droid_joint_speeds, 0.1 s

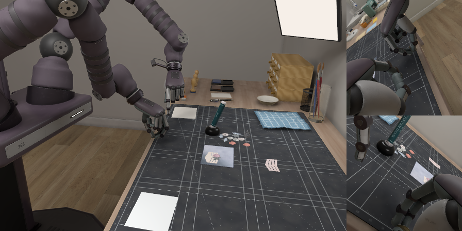R joints -25 61 19 123 -124 56 139, 451 199 32, 7 2 -100, 98 17 7, 0, tips 15 36 139, 24 49 140, 6 50 140, -9 34 64, -22 33 57. L joints 54 25 27 108 11 47 -109, 443 393 75, 0 0 -100, -34 94 0, 0, tips 32 -82 96, 22 -121 137, 5 -32 67, -9 -30 61, -22 -31 56. Torso joints 507. Camera 828 -732 509, -29 88 -37, 95 32 2

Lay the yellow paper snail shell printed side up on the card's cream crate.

[0.00, 0.00, 0.00, 0.00, 0.00, 0.00, 0.00, 1.00, 0.000, 0.000, 0.000, 0.000, 0.000, 0.000, 0.000, 0.000, 0.000, 0.000, 0.000, 0.000, 0.000, 0.000, 0.000, 0.00, 0.00, 0.00, 0.00, 0.00, 0.00, 0.00, 1.00, -0.001, 0.011, -0.010, 0.000, 0.000, 0.000, 0.000, 0.000, 0.000, 0.000, 0.000, 0.000, 0.000, 0.000, 0.000, 0.000]
